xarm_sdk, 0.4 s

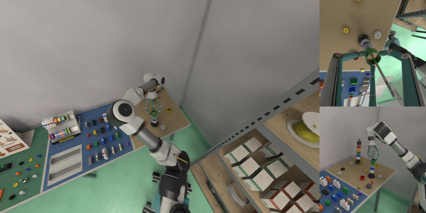R 315 -545 200, -14 29 -95, -41 85 33, 46, tips 0 -29 199, 26 15 199, -25 14 199. Base. Head -74 53. Camera 130 -80 948, 17 -58 -80, -96 -28 0
arm.set_servo_cartesian([315.1, -545.3, 200.0, 160.9, -0.1, -154.1])
arm.set_gripper_position(223)
arm.move_thumb(0.0, -28.9, 198.9)
arm.move_index(25.7, 15.1, 198.9)
arm.move_middle(-25.4, 14.5, 198.9)
base.move(0.0, 0.0, 0.0)
head.move(-73.8, 52.9)

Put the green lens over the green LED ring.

arm.set_servo_cartesian([314.9, -545.5, 158.0, 161.2, -0.1, -154.1])
arm.set_gripper_position(151)
arm.move_thumb(0.0, -20.0, 197.1)
arm.move_index(12.8, 8.6, 195.9)
arm.move_middle(-12.5, 8.2, 195.2)
base.move(0.1, -0.1, 0.0)
